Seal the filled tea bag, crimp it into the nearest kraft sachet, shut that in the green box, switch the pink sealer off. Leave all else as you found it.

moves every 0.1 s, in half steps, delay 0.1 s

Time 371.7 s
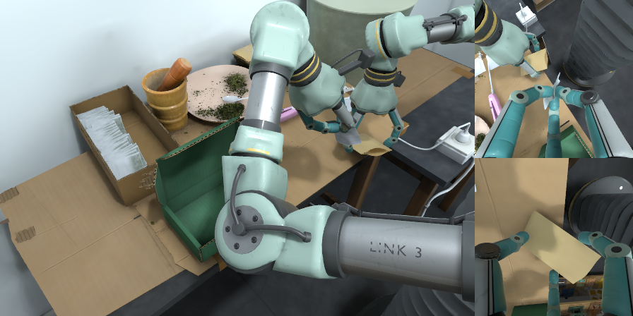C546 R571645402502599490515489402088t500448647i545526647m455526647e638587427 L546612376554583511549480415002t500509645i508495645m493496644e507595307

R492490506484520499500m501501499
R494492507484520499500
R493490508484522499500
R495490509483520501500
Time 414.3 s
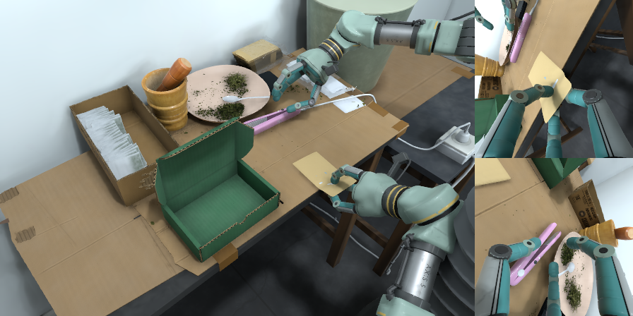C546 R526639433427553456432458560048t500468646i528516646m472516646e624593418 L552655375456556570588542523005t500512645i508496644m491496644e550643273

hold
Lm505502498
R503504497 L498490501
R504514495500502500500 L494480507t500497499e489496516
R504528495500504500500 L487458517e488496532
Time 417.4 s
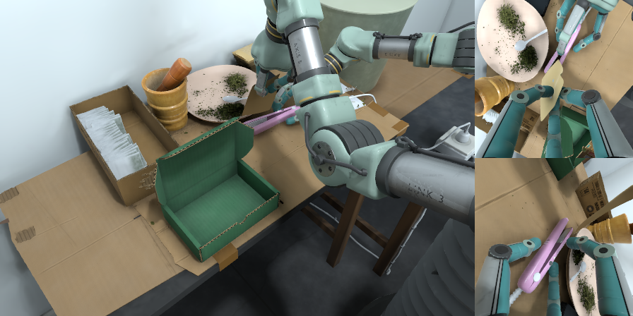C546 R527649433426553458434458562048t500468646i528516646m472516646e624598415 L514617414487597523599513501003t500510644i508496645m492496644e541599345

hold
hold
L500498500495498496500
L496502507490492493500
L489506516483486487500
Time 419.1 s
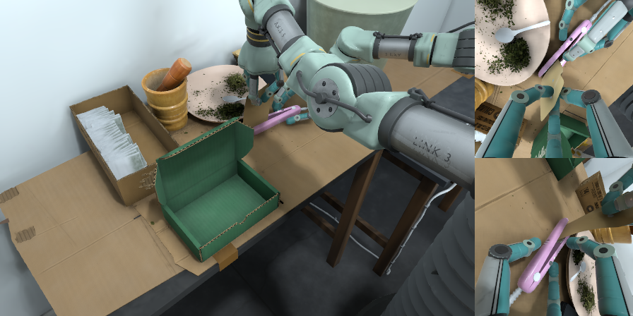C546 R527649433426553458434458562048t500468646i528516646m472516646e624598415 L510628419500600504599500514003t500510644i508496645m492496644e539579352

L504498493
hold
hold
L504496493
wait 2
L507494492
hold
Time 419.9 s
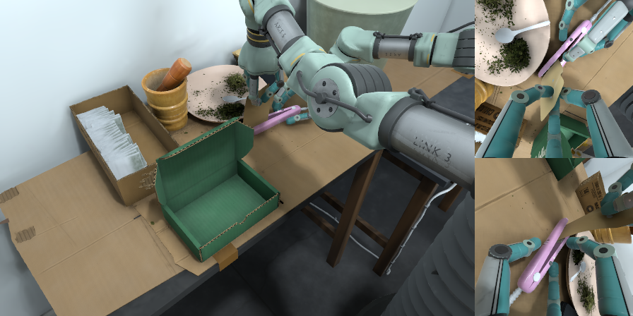C546 R527649433426553458434458562048t500468646i528516646m472516646e624598415 L511629419500600504599500514003t500510644i508496645m492496644e539579352

L505496491
hold
hold
R504496495t500501500i498499500m502499500
R506498495t500506498i491495497m509495497
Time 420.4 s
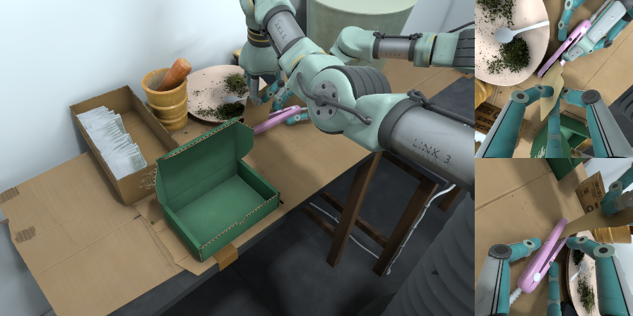C546 R527649433426553458434458562048t500468646i528516646m472516646e624598415 L511628419500600504599500514003t500510644i508496645m492496644e539580352

Rt500501500i498499500m502499500
R507498498t500507498i491495497m509495497
R507498498t500513496i484491493m516491493
R507500496t500516494i482490491m519489491
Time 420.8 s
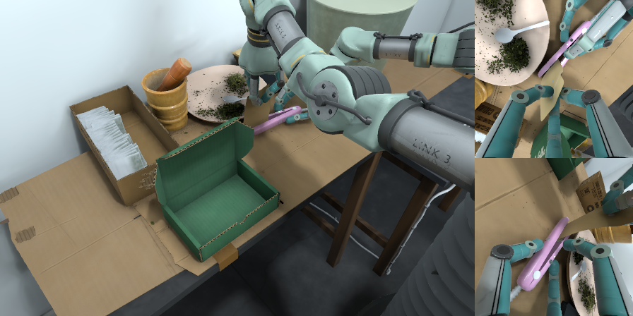C546 R527649433426553458434458562033t500474645i520511644m479512645e624598415 L511628419500600504599500514003t500510644i508496645m492496644e539580352

R506498495500504500500t500519491i481489488m522486486
R505498497500506500500i489494493m516487489
R505498497500508500500t500519492i492495496m516483489
R504498495500508500500t500512496i501501503m508484494
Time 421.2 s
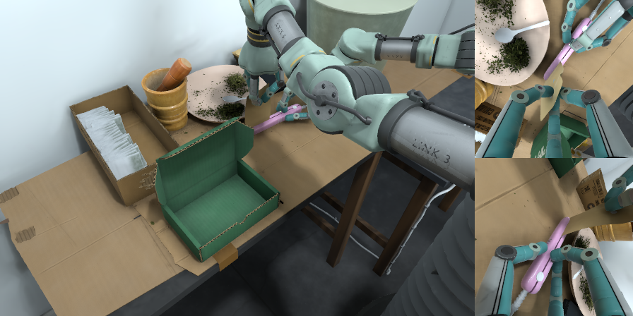C546 R528650433425553460436458564010t500480643i502501635m489513642e626599416 L511628419500600504599500514003t500510644i508496645m492496644e539580352

Rt500510497i503501504m506484495
Ri502501503m506483494
Rt500508497i504502503m502485496
Rt500507497i505503503m499486497
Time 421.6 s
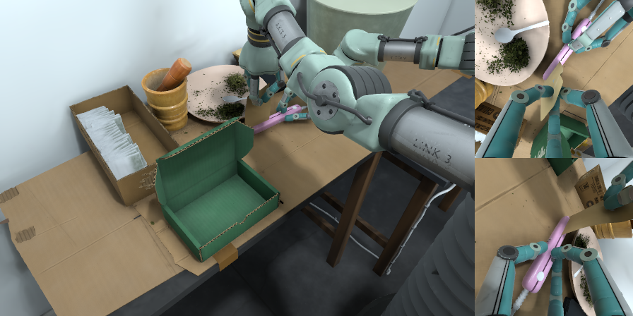C546 R528650433424553462438458566011t500480644i504502638m489513643e629600417 L511628419500600504599500514003t500510644i508496645m492496644e539580352

R504498495t500509496i501501501m503484495
Rt500512495i497498498m506482493
Rt500514493i493496495m509481491
Rt500516492i492495494m511479489
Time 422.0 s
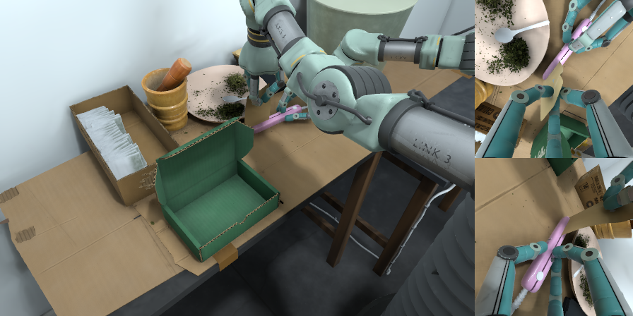C546 R528650433424553462438458566012t500480645i504502639m488512644e629600417 L511628419500600504599500514003t500510644i508496645m492496644e539580352

Rt500518490i493496494m514478486
Ri495498497m513477487
hold
hold
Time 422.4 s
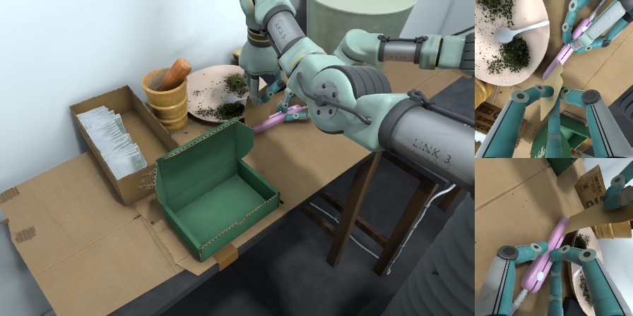C546 R528650433424552462438458566009t500481644i501501636m488512644e629600417 L511628419500600504599500514003t500510644i508496645m492496644e539580352

hold
Rm513476486
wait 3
Rt501518491i496499498m512475486
hold
hold
Ri496500498m512474486
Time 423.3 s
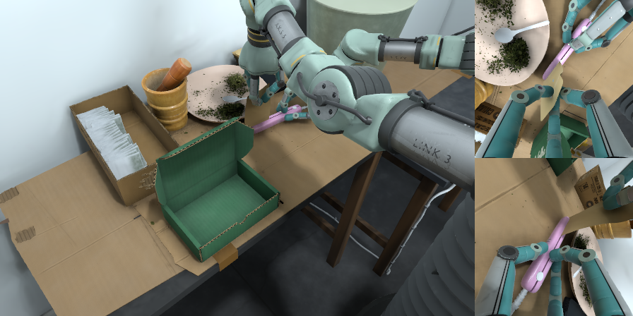C546 R528650433424552462438458566009t500481644i500501636m487512644e629600417 L511628419500600504599500514003t500510644i508496645m492496644e539580352

hold
hold
Rt501518490i497500498m512473485
hold
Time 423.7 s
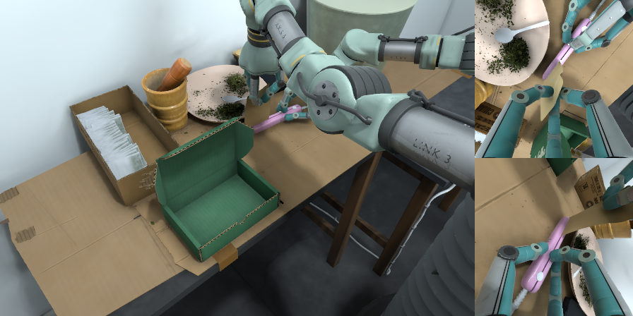C546 R528650433424552462438458566009t500481644i500501636m487512644e629600417 L511628419500600504599500514003t500510644i508496645m492496644e539580352

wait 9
R501496496500500500500
hold
hold
R504496495t501519490i499499499m512473484
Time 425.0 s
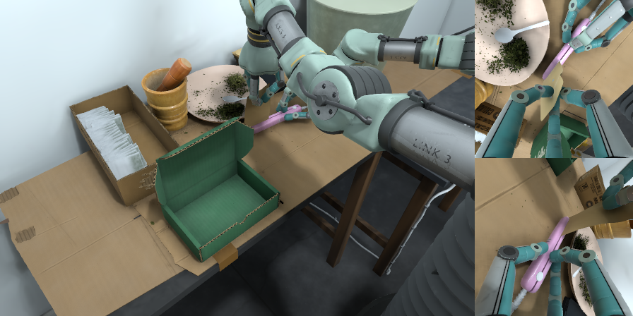C546 R528650434424552462438458566010t500481644i499502635m486511644e629600417 L511628419500600504599500514003t500510644i508496645m492496644e539580352

hold
hold
R501496496t501519490i499497499m514475485
hold
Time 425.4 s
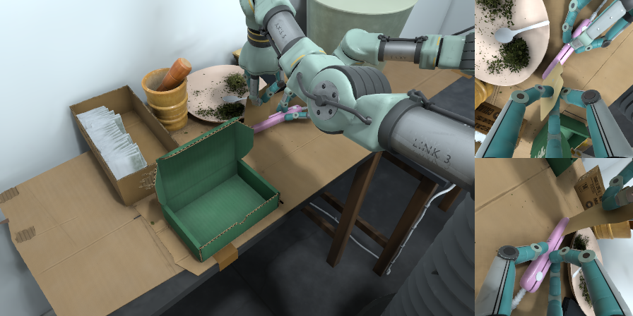C546 R528650433424552462438458566010t500481644i498501635m486511644e629600417 L511628419500600504599500514003t500510644i508496645m492496644e539580352

Rt501518490i499501500m514473484
hold
hold
hold
hold
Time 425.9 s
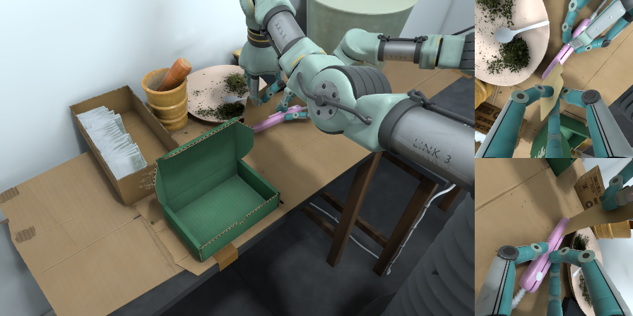C546 R528650433424552462438458566010t500481644i498501635m486511644e629600417 L511628419500600504599500514003t500510644i508496645m492496644e539580352

Rt501512495i503501502m510477488
Rt501509496i505502503m508480490
R503498497t500505498i502501501m506491496
R504500495502498501500t500501499i498499498m500501500
Rt500500499i498499498m499501500
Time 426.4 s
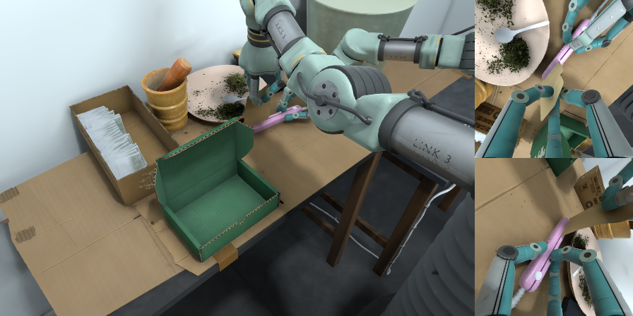C546 R528649433424552462438458566012t500480645i501503637m486510644e629600417 L511628419500600504599500514003t500510644i508496645m492496644e539580352

R502496494500496500500t500499499i500501499m497501500
R500496494501496498500t500500499i500501500m499498500
R500494494500496500500t500499500i502501501m498498500
R500494494t500498500i503502501m496498500 L506498495
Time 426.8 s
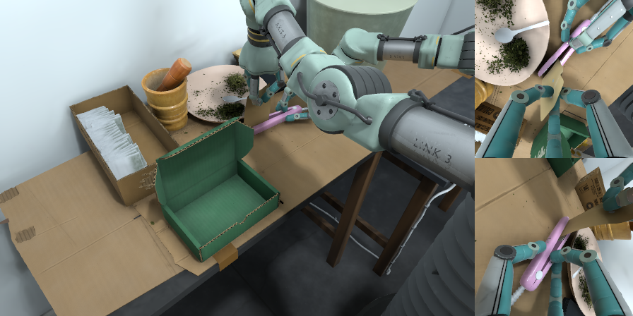C546 R528650433425552460437458565016t500477644i499503635m484515645e628600416 L511628419500600504599500514003t500510644i508496645m492496644e539579352

R500494494500498500500t500498500 L511498497
Rt500498500i502501500m497498500 L516496501
Rm498498500 L520496502
Rt500501500m498498500 L522496502
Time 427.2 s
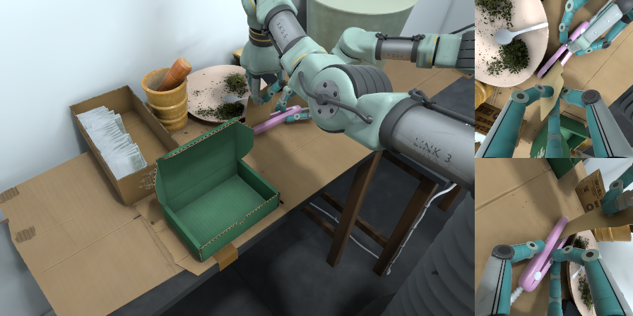C546 R527649433425553459436458564020t500475644i502504636m480514645e626599416 L512629420500600504599500514003t500510644i508496645m492496644e540579352

Rm499498500 L520496502
L517496499
Rt500501500m500498500
hold
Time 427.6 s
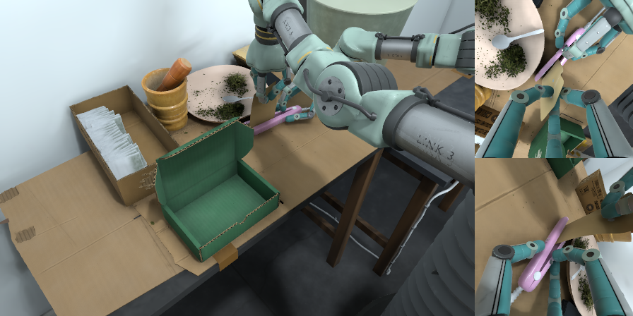C546 R527649433425553459435458563021t500475644i502504636m479514645e626599416 L515628421500600504599500514003t500510644i508496645m492496644e542579353

hold
R503496497t500498502i521509511m497498502
R506498495500498500500t500496502i516506510
Rt500502500i506501505m504496498
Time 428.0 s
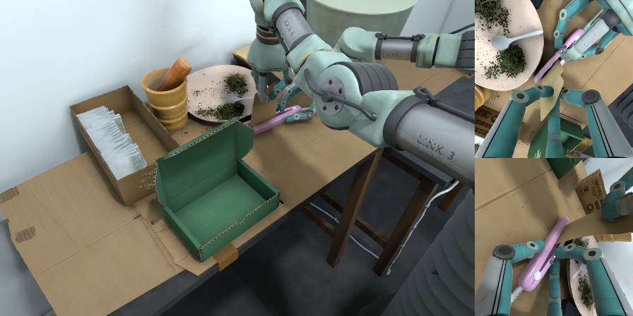C546 R528649433425553459435458563029t500474646i512508642m478514646e626599416 L515628421500600504599500514003t500510644i508496645m492496644e542579354

R504498495500498500500t500509497i489493496m514492494
R503498497500502500500t500517493i479488488m522488488
R503496497500504500500t500516493m520487489
R505498497500508500500t500517493i487493492m517486490
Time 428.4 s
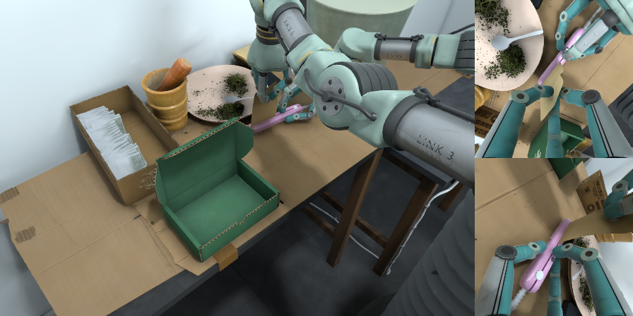C546 R528650433426553459435458563014t500478644i504503639m485511643e625599416 L515628421500600504599500514003t500510644i508496645m492496644e542579354

R505498497500508500500t500515494i492495496m513487492
Rt500513495i494496498m511488494
Rt500512495i495496497m511487493
Rt500511496i497497498m509488494
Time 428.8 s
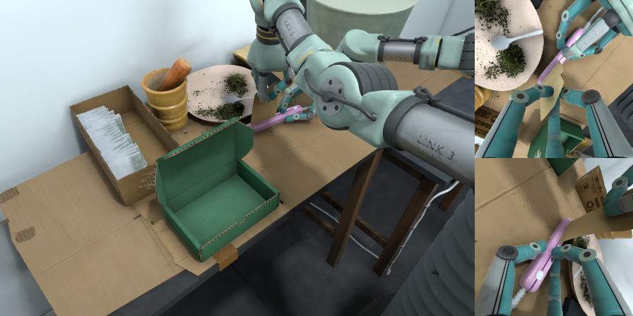C546 R528650433424552461438458566014t500479645i503502640m485511645e629600417 L515629421500600504599500514003t500510644i508496645m492496644e542579354

Rt500512495i496497497m511487493
Rt500513494i494496496m512487492
Rm512486492
Rt500514494
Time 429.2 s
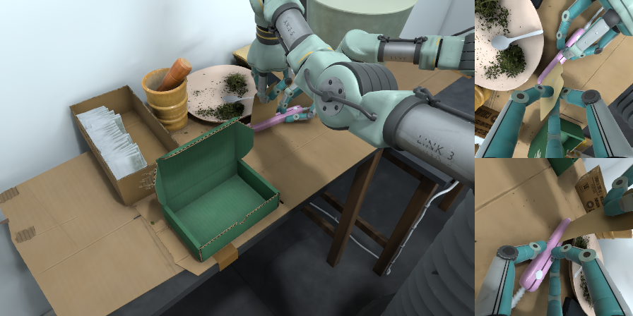C546 R528650433424552461438458566014t500478645i503502640m485511645e629600417 L515629421500600504599500514003t500510644i508496645m492496644e542579354

hold
Rm511485491
hold
hold
hold
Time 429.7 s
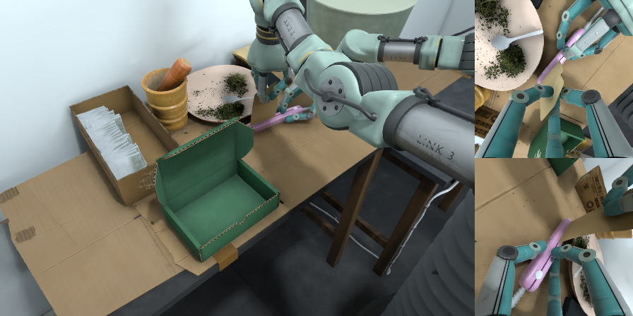C546 R528650433424552461438458566014t500478645i503502640m484510645e629600417 L515629421500600504599500514003t500510644i508496645m492496644e542579354

Ri494495495m510484491
hold
hold
hold
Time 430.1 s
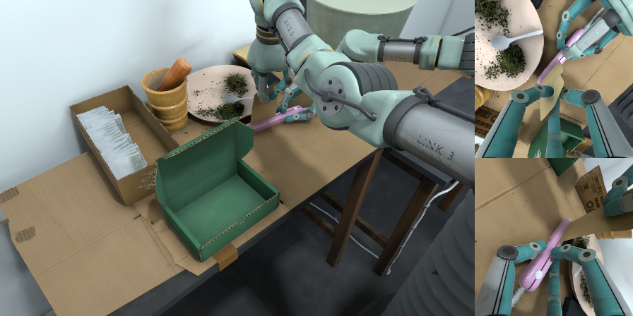C546 R528650433424552461438458566014t500478646i503502640m484510645e629600417 L515629421500600504599500514003t500510644i508496645m492496644e542579354

Rt500514493i495496496
hold
hold
hold
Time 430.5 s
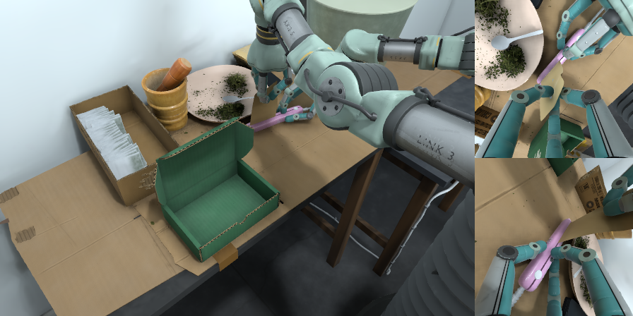C546 R528650433424552461438458566014t500478645i503501639m484510645e629600417 L515629421500600504599500514003t500510644i508496645m492496644e542579354

Rt500515493i496496497m510483492
hold
hold
hold
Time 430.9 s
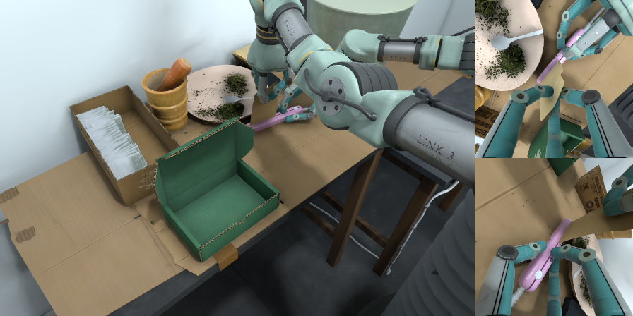C546 R528650433424552461438458566014t500478645i503501639m483510645e629600417 L515629421500600504599500514003t500510644i508496645m492496644e542579354

Rt500516492i495496497m512482490
hold
Rt500519491i493495495m514481488
Rt500521489i491494492m517479485
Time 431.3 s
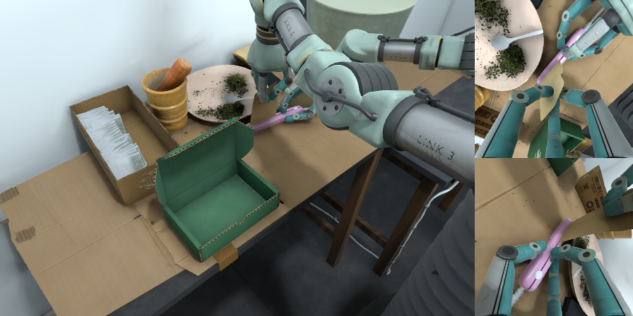C546 R528650433424552461438458566014t500478645i503501639m483510645e629600417 L515629421500600504599500514003t500510644i508496645m492496644e542579354

Rt500522488i490493491m519479484
Ri490493492
Li494503497
hold
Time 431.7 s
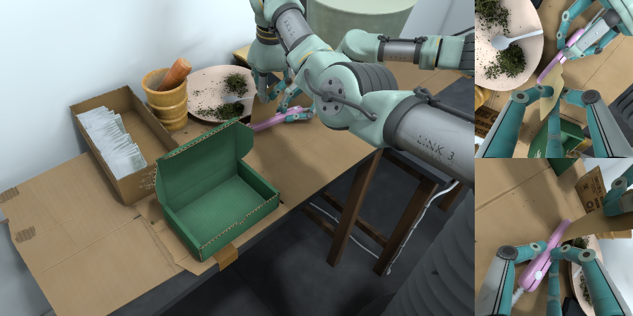C546 R528650433424552461438458566013t500479645i502501639m483510645e629600417 L515629421500600504599500514003t500510644i508496645m492496644e542579354

hold
Lm505502498
Ri491494493m518478484
hold
Lt500497499
Rt500515493i496497498m513480489
Rt500512495i500498500m510484492
Rt500506498i500499500m506493497
R502496494t500501500i499500500m501500500
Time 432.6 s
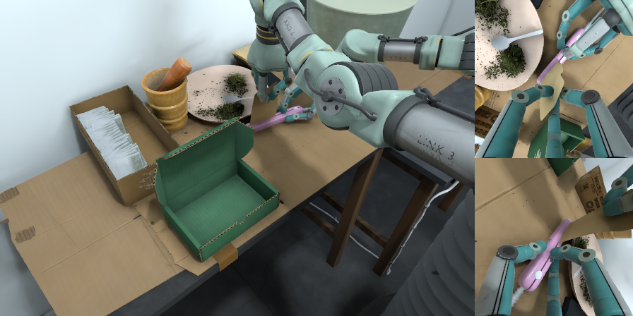C546 R528650434424552461438458566014t500478645i503501639m483510645e629600417 L515628421500600504599500514003t500510645i508496645m492497645e542579354

R500494494502498501500t500499500i501501500m499500500
Rt500498499i502501500m498500500
R498492493500496500500t500501499i501500500m500498499
R498492493t500501499i501501500m500498499
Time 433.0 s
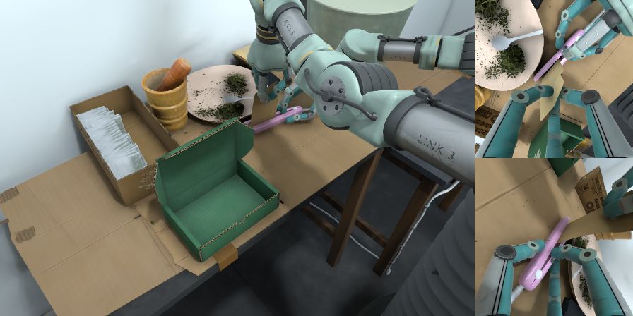C546 R528650433424552461437457565020t500475646i504502639m480513646e629600417 L515628421500600504599500514002t500510645i508496645m492497645e542579354

R498490493500498500500t500493500i513508503m494501499 L502492492
R499488496500498500500t500490501i519511506m492502500 L500484492
R501490496t500490501i518510506m491503500 L497472489
Rt500498501i513507504m496502501 L494462484
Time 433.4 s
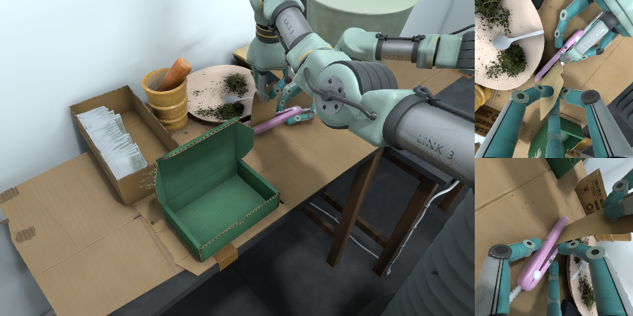C546 R527649433425552460436458564039t500467646i517510643m474514646e627599416 L515627421500600504599500514002t500510645i508496645m492497645e542579354

Rt500502500i507504502m499501501 L497456476504500501500
Ri504502501 L502454465508500502500
Ri502501501m501500500 L504460459509500505500
L503468461507500504500
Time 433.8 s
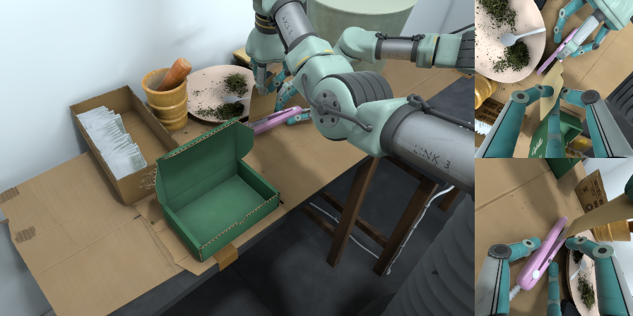C546 R527649433425552459436458564048t500468646i526515646m472516647e627599416 L514620418499600507599500514002t500510645i508496645m492497645e541582352

Ri501501500 L504478472505500504500
hold
hold
hold
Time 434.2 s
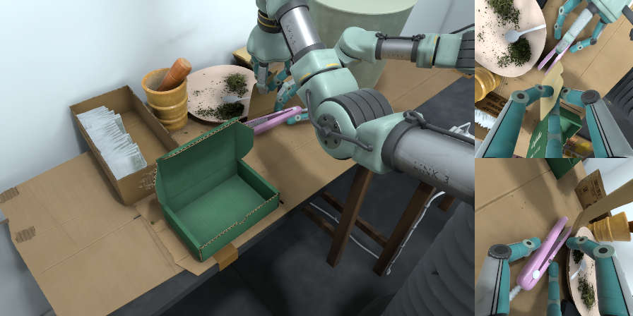C546 R527649433425552459436458564048t500468646i527516647m472516647e627599416 L514617414497599511599502514002t500510645i508496645m492497645e543590351

hold
hold
R505484497 L505494491501506502500
R507472498 L507490490503514503500
R517448499502500501500 L512488487509524505500e491520487
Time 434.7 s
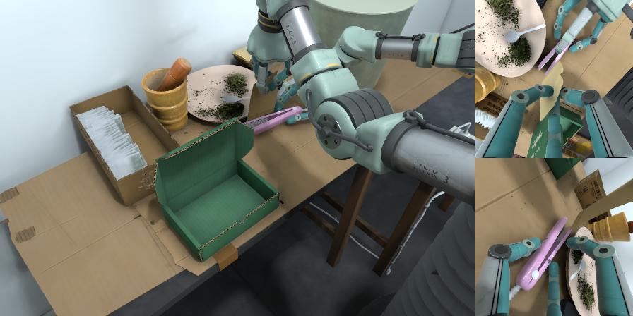C546 R527648433425552459436458564048t500468646i527516646m472516647e627599416 L514617414496599511599503512002t500510645i508496645m492497645e543590351

R528428498i501500500m500501500 L515484484511532505500e467522471
R551416496 L516482480512538508500e453522461
R573416492t500499500i501501500m499501500 L516484480512540508500e453518461
R591420489 L518482480513540506500e462516466
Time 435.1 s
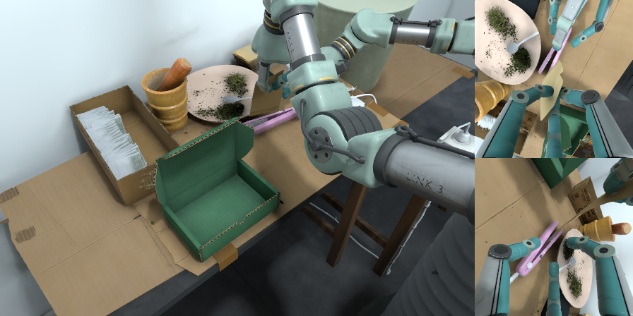C546 R533636433425553460436457564049t500468646i528516647m472516647e637596423 L516615413495598518599507492002t500510645i508496645m492497645e539594346

R596426487i501501500 L518482482513540506500e467514469
R589434487t500499500 L517484478511540505500e468512468
R579442488 L514484473511540505500e468512466
R557456490 L515484465512540503500e464512460
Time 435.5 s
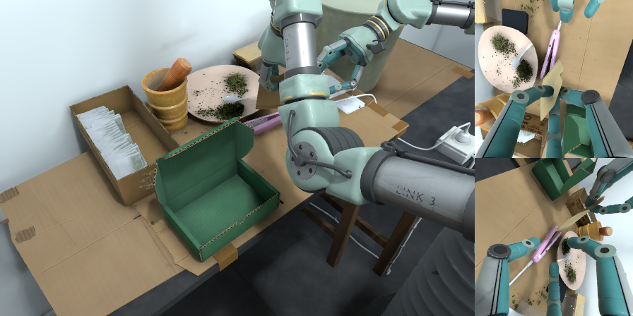C546 R550623432425553460436457564051t500466646i529517647m471517647e658591430 L519612410496596527594512468002t500510645i508496645m492497645e531597339

R538470492 L514486458512542501500e460512453
R519482493 L513488450511542499500i493503497e454510445
R507490496 L513490441509542497500e453506440
L515490436509540497500m505502497e452506436
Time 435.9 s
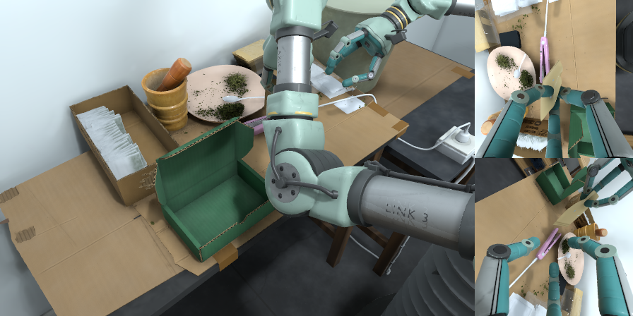C546 R556618431425553460436457564052t500466646i529517647m471517647e667588432 L522610403503594534583517446002t500510645i508496645m492497645e523599330

L516490432509540497500t500497499e455504434
L516490432509540497500e459504434
L514490431508542494500e463500435
L514490431508542494500e466498438
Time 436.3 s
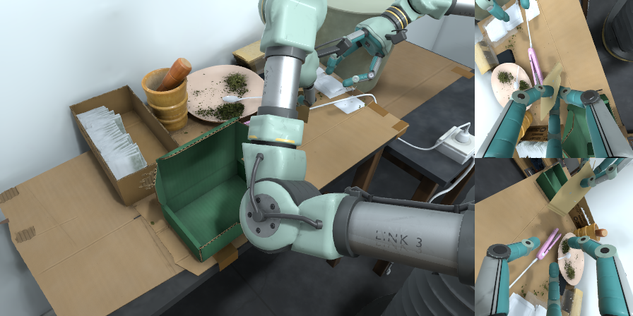C546 R557618431425553460436457564052t500466646i529517647m471517647e667588432 L525609392513592537567519428002t500510645i508496645m492497645e514600317

L512492431507542496500e469500437
L503494428509540497500
L487498423510538495500
L459504421510528495500
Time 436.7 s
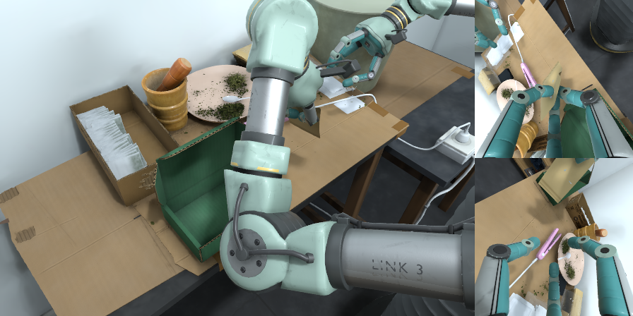C546 R556618431425553459436457564052t500466646i529517647m471517647e667588432 L527608379525589537547522415002t500509645i508496645m492497645e508600305

L431512421508518494500
L412518424506508493500
L404520428506502493500
L401522431506500495500
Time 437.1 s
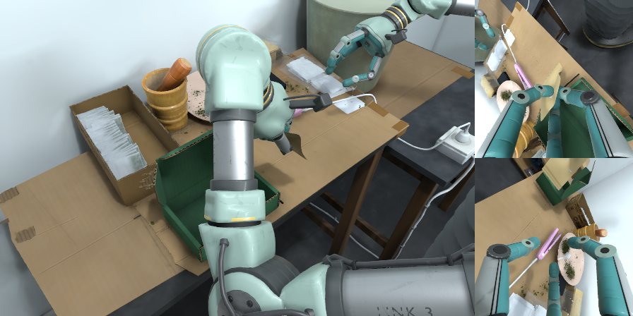C546 R556618431425553460436457564052t500466646i529517647m471517647e667588432 L515611365533586539538525411002t500509645i508496645m492497645e505602290

L404524436507500496500
L415530443508500494500e507516462
L430538456511500493500e516528480
L450550473512500489500e525540499
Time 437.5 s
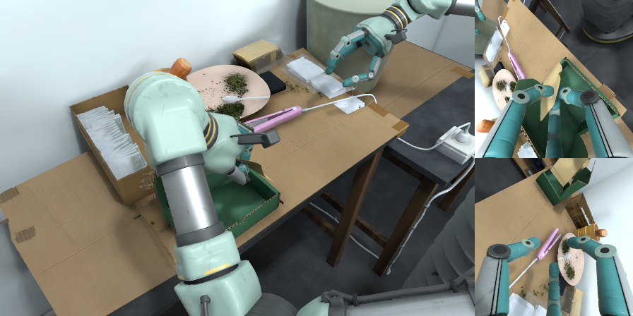C546 R556618431425553460436457564052t500466646i529517647m471517647e667588432 L498616354536583543539528413002t500509645i508496645m492497645e505604278

L468562488514500487500
L478568498516500488500
L482570503516500488500
L485564502517498486500
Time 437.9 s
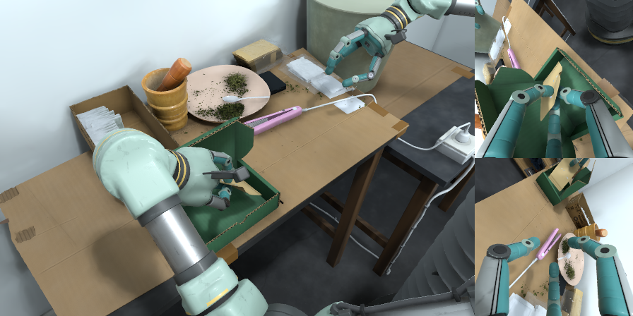C546 R556618431425553460436457564052t500466646i529517647m471517647e667588432 L491627353543575550542533415002t500509645i508496645m492497644e510612278

L487560500517498486500e532536532
L488552499516498488500
L490544497516500488500
L490536497514500489500
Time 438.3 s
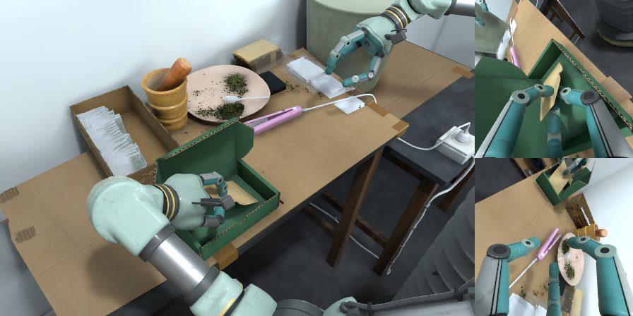C546 R556618431425553460436457564052t500466646i529517647m471517647e667588432 L489638353549565558545538419002t500509645i508496645m492497644e516619282

L493528496511500491500
L495516496
L499504498
hold
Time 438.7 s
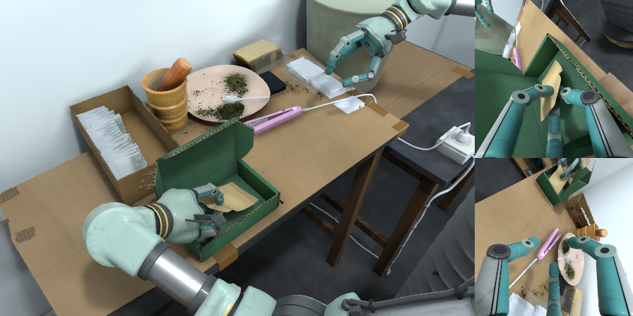C546 R556618431425553460436457564052t500466646i529517647m471517647e667588432 L487643353552559562547540422002t500509645i508496645m492497644e518621284

hold
hold
hold
R502498501 L501498502
R501500502 L501498504
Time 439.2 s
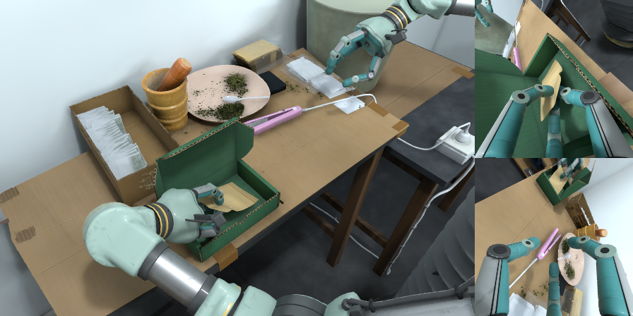C546 R556618431425553460436457564052t500466646i529517647m471517647e667588432 L487643353552559562547540422002t500509645i508496645m492497644e518620284

hold
hold
hold
L501496498499500502500
L501494498
